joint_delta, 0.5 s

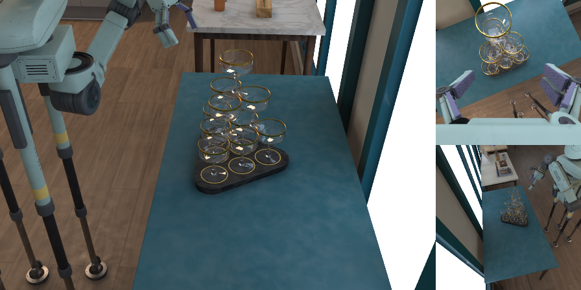R joints -71 108 29 115 -122 -105 145, 548 1 415, 43 -24 -87, -48 -87 0, 120. Torso joints 582. Base. Camera 575 -1188 933, 4 80 -60, 100 -5 1

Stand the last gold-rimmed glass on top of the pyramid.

done
